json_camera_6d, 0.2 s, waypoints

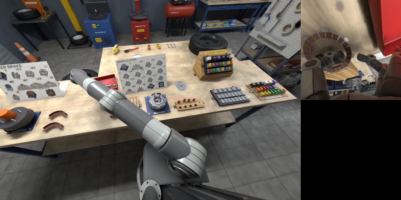R -348 -24 883, 43 46 77, 23 -89 40, 33, tips 0 -30 158, 30 122 159, 0 27 160, -30 122 160. Camera 745, 0 -58 -82
{"arm": {"position": [-0.348, -0.024, 0.883], "rotation": [-0.871, -0.006, 0.491, 0.231, -0.888, 0.398], "gripper": 0.033, "thumb": [0.000, -0.030, 0.158], "index": [0.030, 0.122, 0.159], "middle": [0.000, 0.027, 0.160], "ring": [-0.030, 0.122, 0.160]}}

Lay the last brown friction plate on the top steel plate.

{"arm": {"position": [-0.348, -0.024, 0.883], "rotation": [-0.871, -0.007, 0.491, 0.231, -0.888, 0.398], "gripper": 0.024, "thumb": [0.000, -0.025, 0.158], "index": [0.030, 0.125, 0.157], "middle": [0.000, 0.022, 0.160], "ring": [-0.030, 0.125, 0.157]}}
